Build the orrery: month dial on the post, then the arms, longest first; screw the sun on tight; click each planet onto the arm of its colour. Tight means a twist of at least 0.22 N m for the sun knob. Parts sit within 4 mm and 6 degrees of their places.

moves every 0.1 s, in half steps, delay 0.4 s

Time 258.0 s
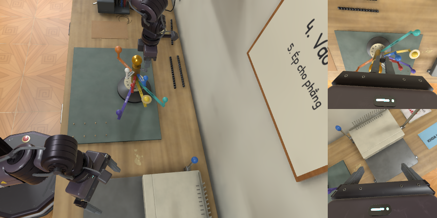C558 R490679287545588484468500405110e382666279 L514691416500600500508500400014e447595436

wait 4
L495504497
L495510497
L496512499
L496514499
L496516499
L496518499
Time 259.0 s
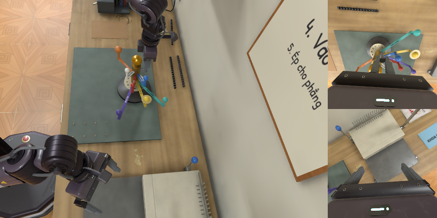C558 R490679287545588484468500405110e382666279 L514692416500600500508500400014e447595436

hold
hold
L494508499
L494500499
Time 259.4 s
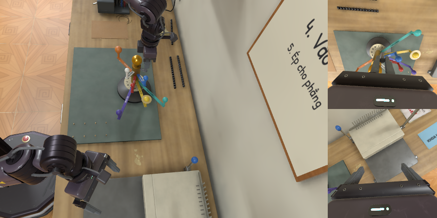C558 R489679286545588484468500405110e383665279 L514693416501600500508500400014e447596436

L494496499
L494490499
Le505492491
hold
hold
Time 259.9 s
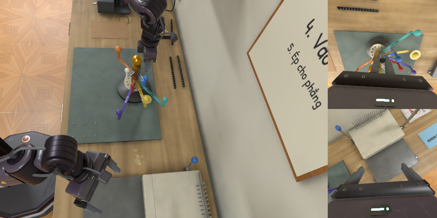C558 R490679287545588484468500405110e383666279 L514693416500600500508500400014e447596436

hold
L496490499502500500514
hold
hold
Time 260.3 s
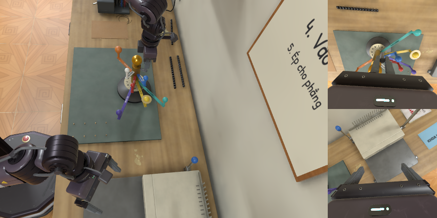C558 R490679287545588484468500405110e382665279 L514693416500600499508500400014e447595436

hold
hold
L496500499
L498496498
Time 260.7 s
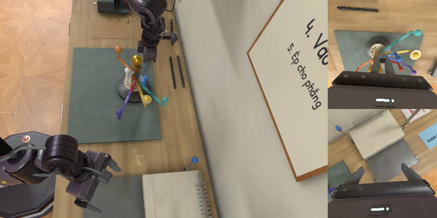C558 R490679287545588484468500405110e382665279 L514693416500600500508500400014e447595436

L496474499
L493448497500500500506
L482426501
L464420506500500500525
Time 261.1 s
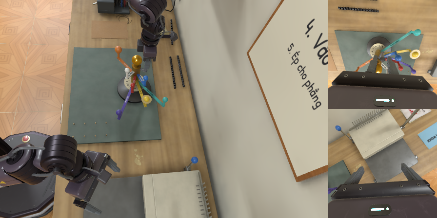C558 R490679287545588484468500405110e382665279 L513692416500600500508500400028e447594436

L439444512
L420476517500500500526
L424492518e457486549
L437496512500500502505e467486534
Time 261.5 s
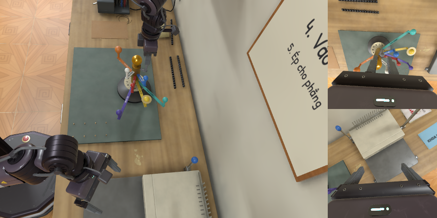C558 R490679287545588484468500405110e382665279 L513682416500600500508500400028e445590439

L456498505e481496519
L472500502
L486498500
L492498499
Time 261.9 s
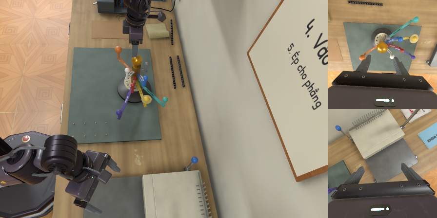C558 R490679287545588484468500405110e382665279 L498674420501600500508500400065e434585453

L496498499
hold
hold
hold
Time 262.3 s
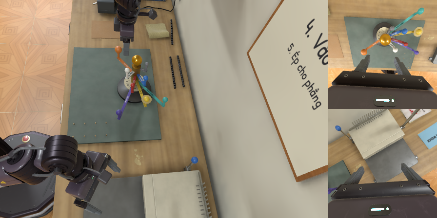C558 R490679286545588484468500405110e382665279 L492674421500600501508501400070e430585456

hold
hold
hold
hold
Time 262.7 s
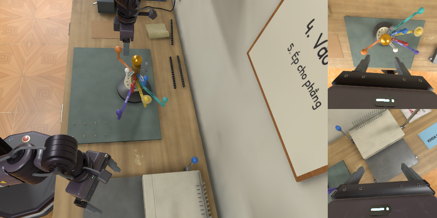C558 R490679287545588484468500405110e382665279 L492674421500600500508500400070e430585457

hold
hold
hold
hold
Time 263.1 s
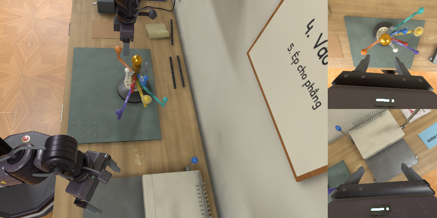C558 R490679287545588484468500405110e382665279 L492674421500600500508500400070e430585456

done
